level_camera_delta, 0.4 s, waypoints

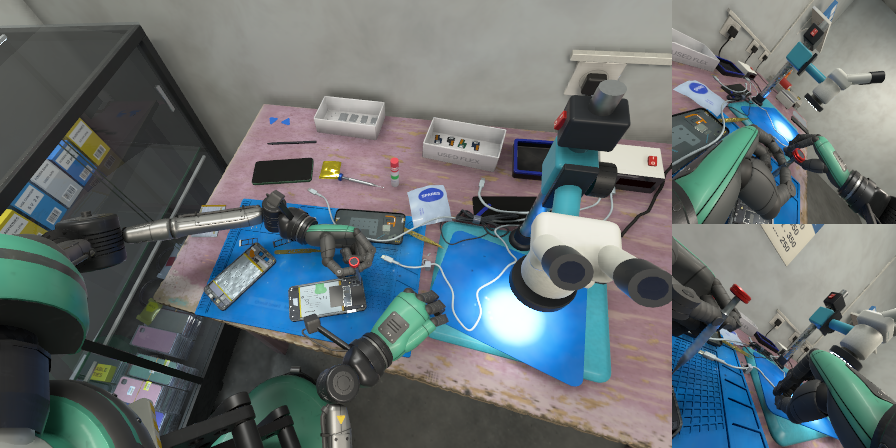R 60 645 214, 49 79 37, 56 -61 56, 0, tips 14 39 124, 22 48 125, 4 50 125, -12 51 122, -28 53 109. L -50 611 264, 37 15 -92, -93 -1 -37, 0, tips 19 -37 105, 19 -54 107, 6 -46 62, -10 -43 56, -22 -42 51. Camera 694, -13 84 52, 99 15 0

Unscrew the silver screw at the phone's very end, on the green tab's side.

R500500500500500500501t501503499i501503500m500500500r500500500l500501500 L502503501499472499501t501485491i503515490m500500500r500500500l500500500
